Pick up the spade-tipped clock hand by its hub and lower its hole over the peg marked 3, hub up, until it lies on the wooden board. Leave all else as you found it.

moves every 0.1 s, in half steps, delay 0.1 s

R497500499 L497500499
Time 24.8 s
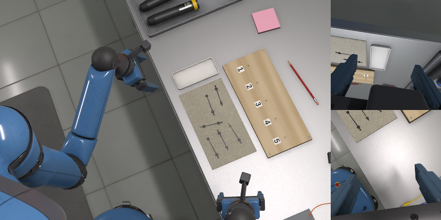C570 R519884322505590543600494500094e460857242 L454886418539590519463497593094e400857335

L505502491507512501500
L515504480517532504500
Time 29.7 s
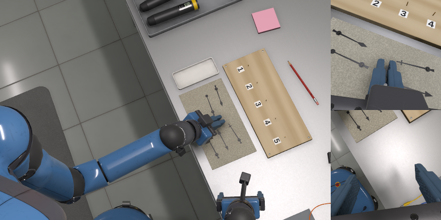C570 R519884322505590543600494500094e460857242 L507913387561568541556500417007e400858326

L497500499500500500497
hold
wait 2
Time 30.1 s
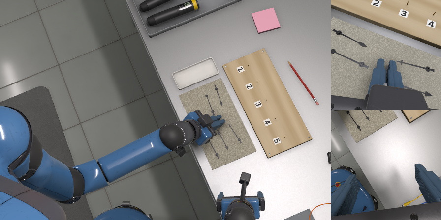C570 R519884322505590543600494500094e460857242 L507913388561568541556500417005e400858326

hold
hold
L505486502502500499505
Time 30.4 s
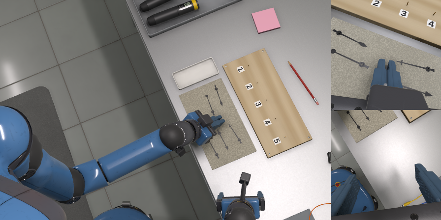C570 R519884322505590543600494500094e460857242 L507913387561568541556500417005e400858326

L518470507
L545464520
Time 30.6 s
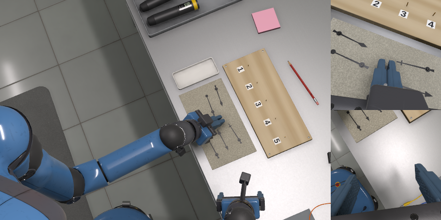C570 R519884322505590543600494500094e460857242 L508911388561567542556500417005e401858326

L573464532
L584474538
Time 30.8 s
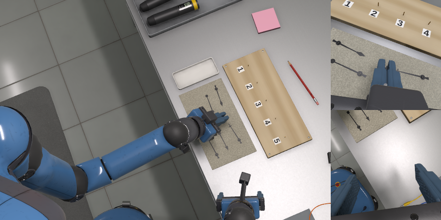C570 R519884322505590543600494500094e460857242 L515907391561567542556500417005e408857330

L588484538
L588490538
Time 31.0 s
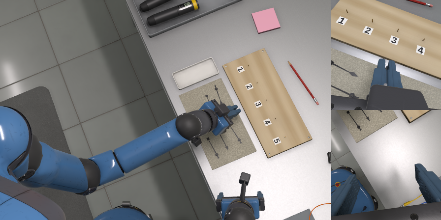C570 R519884322505590543600494500094e460857242 L527904396561567542556500417005e418855335

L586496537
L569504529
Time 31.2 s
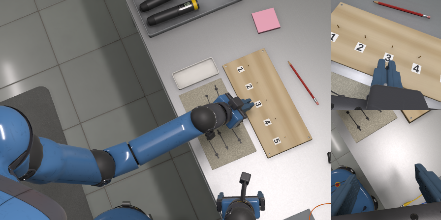C570 R519884322505590543600494500094e460857242 L535904400561567542556500417005e429851340

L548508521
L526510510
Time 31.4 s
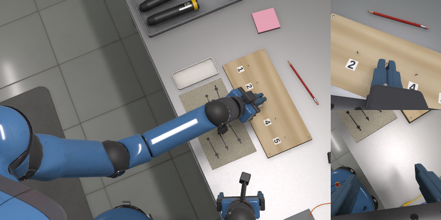C570 R519884322505590543600494500094e460857242 L542905403561567542556500417005e436847343

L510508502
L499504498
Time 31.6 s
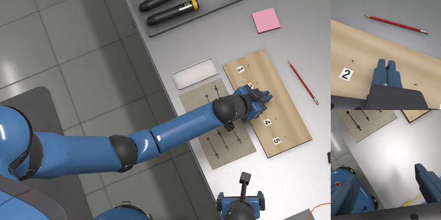C570 R519884322505590543600494500094e460857242 L545906404561567542556500417005e438845344

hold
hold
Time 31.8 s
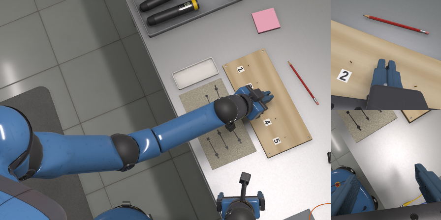C570 R519884322505590543600494500094e460857242 L545906404561567542556500417005e438845344

hold
L497500499503500497500
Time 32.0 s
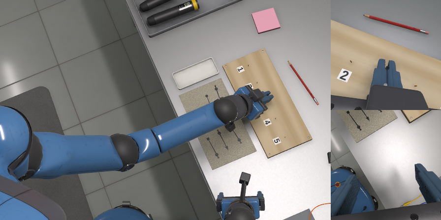C570 R519884322505590543600494500094e460857242 L545906404561567542556500417005e438845344

L497500499505500491500
L495500498505500491500
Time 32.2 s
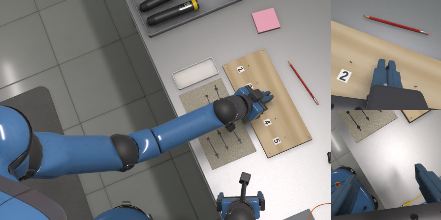C570 R519884322505590543600494500094e460857242 L545906404564564543556500417005e437846344

L495498498504500494500
L496498500503500497500
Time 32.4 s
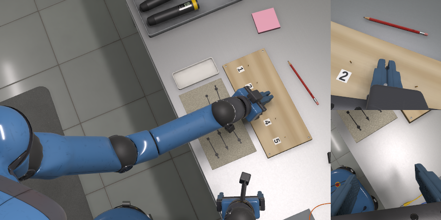C570 R519884322505590543600494500094e460857242 L545906404565562544556500417005e436846343

hold
hold
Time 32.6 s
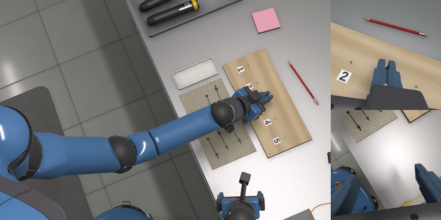C570 R519884322505590543600494500094e460857242 L545906404565562544556500417005e436847343

hold
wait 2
L495496498
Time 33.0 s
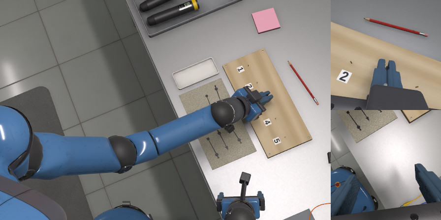C570 R519884322505590543600494500094e460857242 L545906404565562544556500417005e436847343

hold
hold
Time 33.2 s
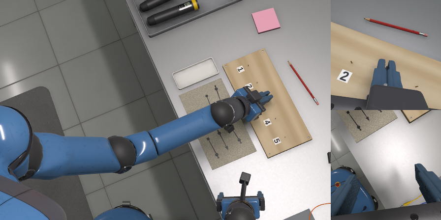C570 R519884322505590543600494500094e460857242 L545906404565562544556500417005e436847343

hold
L497502499
L499506498
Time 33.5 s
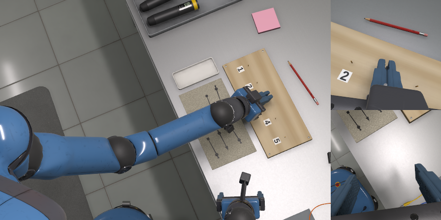C570 R519884322505590543600494500094e460857242 L545907404565562544556500417005e436847343

L499508498
L497506499
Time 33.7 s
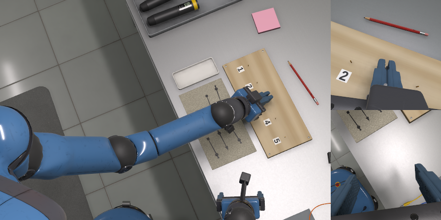C570 R519884322505590543600494500094e460857242 L545907404565562544556500417005e437846344

L497504497
L495502498
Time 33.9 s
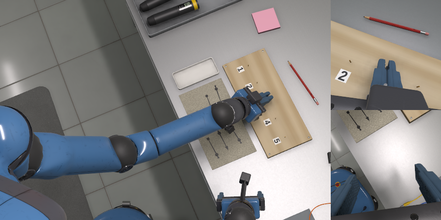C570 R519884322505590543600494500094e460857242 L545908404565562544556500417005e437846344

L495502498
hold
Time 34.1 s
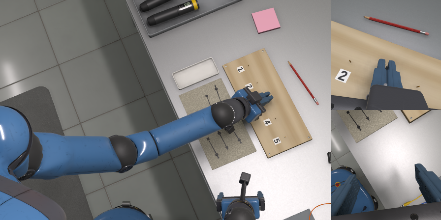C570 R519884322505590543600494500094e460857242 L545908404565562544556500417005e437846344

hold
hold
L495502498
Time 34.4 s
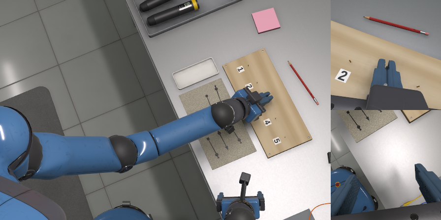C570 R519884322505590543600494500094e460857242 L545908404565562544556500417005e437846344

hold
L497502497
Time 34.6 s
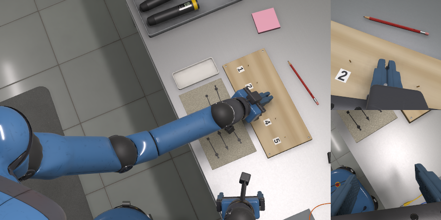C570 R519884322505590543600494500094e460857242 L545908404565562544556500417005e437846344

hold
L497502499
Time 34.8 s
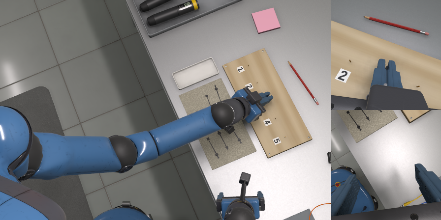C570 R519884322505590543600494500094e460857242 L545908404565562544556500417005e437846344

L496502500
hold
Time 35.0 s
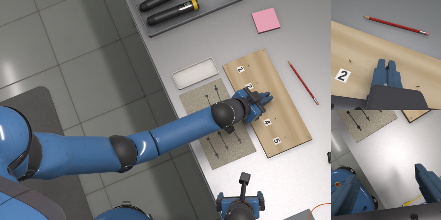C570 R519884322505590543600494500094e460857242 L545908404565562544556500417005e437846344

hold
L495504498
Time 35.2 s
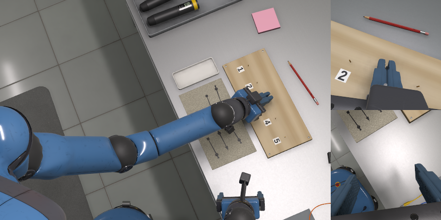C570 R519884322505590543600494500094e460857242 L545908404565562544556500417005e437846344

hold
hold
L495502498
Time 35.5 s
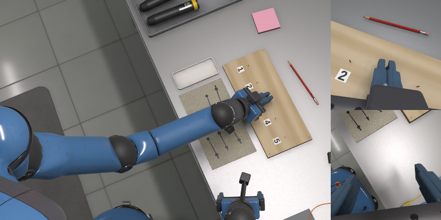C570 R519884322505590543600494500094e460857242 L545908404565561544556500417005e437846344

L495500498
hold
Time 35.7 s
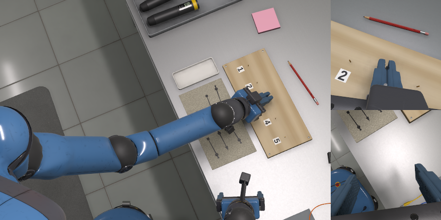C570 R519884322505590543600494500094e460857242 L545908404565562544556500417005e436846344

hold
hold
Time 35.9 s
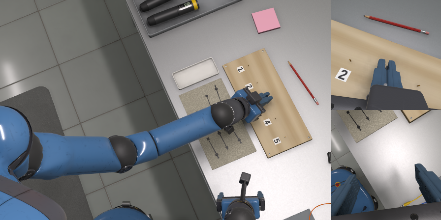C570 R519884322505590543600494500094e460857242 L545908404565562544556500417005e436846344

hold
L497500499
hold
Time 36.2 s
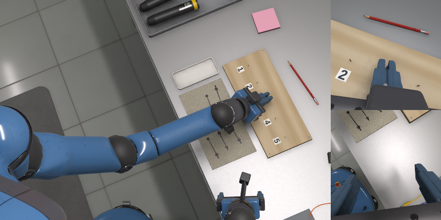C570 R519884322505590543600494500094e460857242 L545908404565562544556500417005e437846344

hold
hold
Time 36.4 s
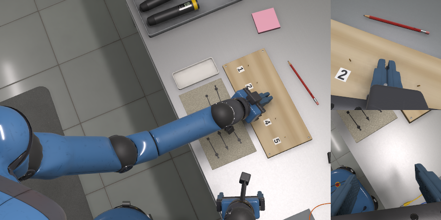C570 R519884322505590543600494500094e460857242 L545909404565562544556500417005e437846344

L497504499
L497508499
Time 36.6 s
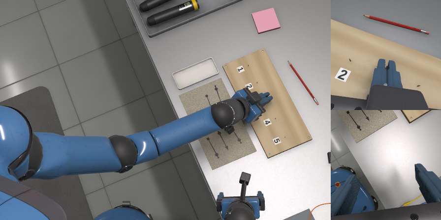C570 R519884322505590543600494500094e460857242 L545909404565562544556500417005e437846344

L496508500
L496506500
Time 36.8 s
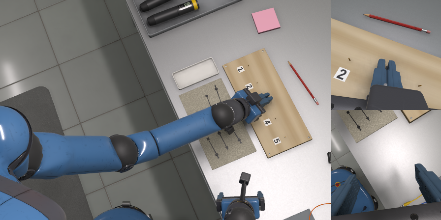C570 R519884322505590543600494500094e460857242 L545910404565562544556500417005e437846344

hold
hold
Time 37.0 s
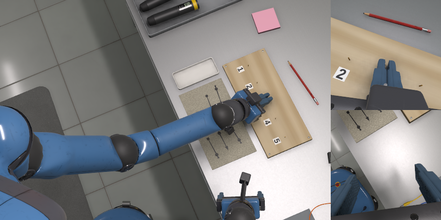C570 R519884322505590543600494500094e460857242 L545910404565562544556500417005e438846344

hold
hold
L495500498500500500511
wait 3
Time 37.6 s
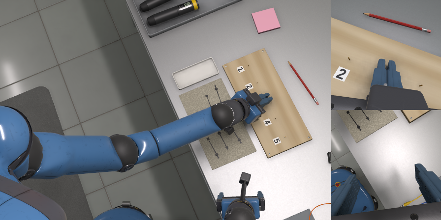C570 R519884322505590543600494500094e460857242 L545910404565562544556500417006e437846344

hold
hold
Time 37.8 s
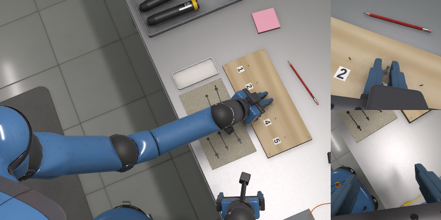C570 R519884322505590543600494500094e460857242 L545911404565562544556500417016e437846344

L497490497500500500534
L493476494
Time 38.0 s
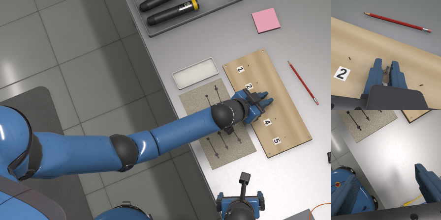C570 R519884322505590543600494500094e460857242 L545910404565562544556500417030e437846344

L484460487
L463450475
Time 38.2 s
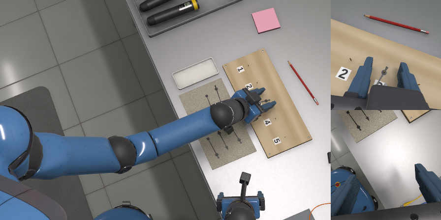C570 R519884322505590543600494500094e460857242 L542905402565562544556500417050e434848342

L446448465
L439456459
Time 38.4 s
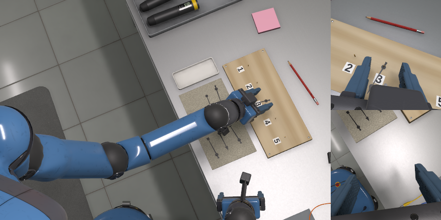C570 R519884322505590543600494500094e460857242 L536899398565562544556500417050e426852338

L442470462
L453482468
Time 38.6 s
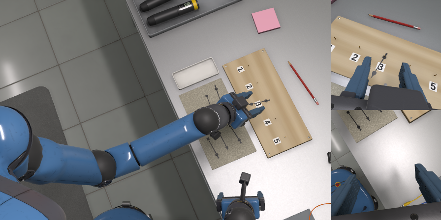C570 R519884322505590543600494500094e460857242 L531896395565562544556500417050e419855334

L469490479
hold
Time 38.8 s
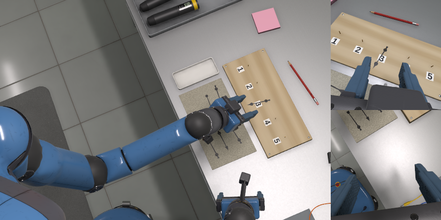C570 R519884322505590543600494500094e460857242 L527895392565562544556500417050e415856332

hold
L498500501
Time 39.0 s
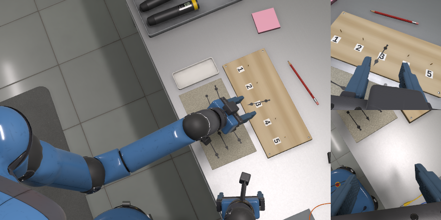C570 R519884322505590543600494500094e460857242 L527895392565562544556500417050e414856332

hold
hold
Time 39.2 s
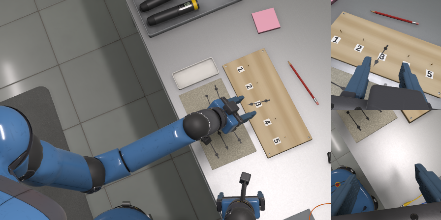C570 R519884322505590543600494500094e460857242 L527895392565562544556500417050e414856332

hold
hold
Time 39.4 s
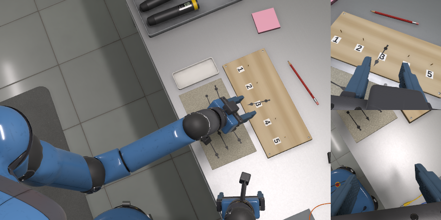C570 R519884322505590543600494500094e460857242 L527895392565562544556500417050e414856332

hold
hold
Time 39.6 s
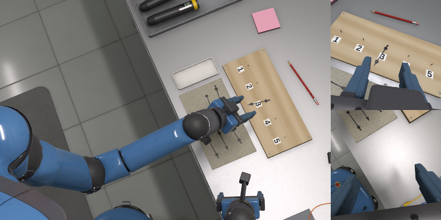C570 R519884322505590543600494500094e460857242 L527895392565562544556500417050e414856332

hold
hold
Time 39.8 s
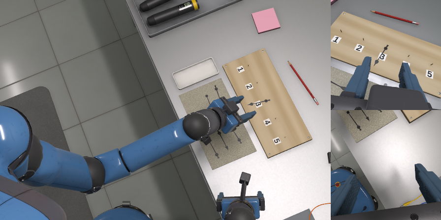C570 R519884322505590543600494500094e460857242 L527895392565562544556500417050e414856332

done
